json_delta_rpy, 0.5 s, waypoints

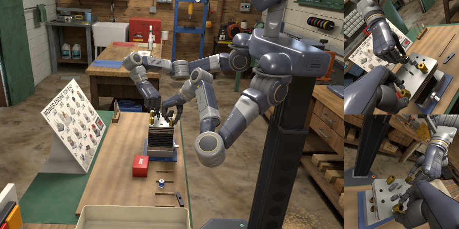R 486 -43 194, -1 0 -100, -73 68 0, 8, tips 15 30 125, 15 63 126, 6 43 74, -10 40 66, -21 39 59. L 403 40 194, 0 -1 -100, -93 37 -1, 7, tips 14 -31 125, 16 -62 125, 6 -43 74, -10 -40 66, -22 -39 59. Base. Camera 456 1159 722, -4 -91 -41, -100 2 6

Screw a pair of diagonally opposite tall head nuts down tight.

{"right": {"position": {"x": -0.7, "y": -0.8, "z": -1.3}, "rotation": {"roll": -0.3, "pitch": -0.6, "yaw": -49.4}, "grip": 0.00, "thumb": {"thumb_x": 1.9, "thumb_y": 13.7, "thumb_z": -3.9}, "index": {"index_x": 1.2, "index_y": -9.8, "index_z": -3.3}, "middle": {"middle_x": 0.1, "middle_y": 0.2, "middle_z": -5.1}, "ring": {"ring_x": 0.0, "ring_y": 0.0, "ring_z": -5.3}, "little": {"little_x": 1.0, "little_y": 0.9, "little_z": -3.7}}, "left": {"position": {"x": -0.6, "y": -0.5, "z": -0.9}, "rotation": {"roll": 0.5, "pitch": 0.3, "yaw": -49.4}, "grip": 0.00, "thumb": {"thumb_x": 3.5, "thumb_y": -21.6, "thumb_z": -7.2}, "index": {"index_x": 2.5, "index_y": 17.3, "index_z": -6.3}, "middle": {"middle_x": 0.1, "middle_y": -0.1, "middle_z": -5.2}, "ring": {"ring_x": 0.0, "ring_y": 0.0, "ring_z": -5.2}, "little": {"little_x": 1.1, "little_y": -1.1, "little_z": -4.7}}, "base": {"forward": 0.0, "left": 0.1, "turn_left": 0.0}}
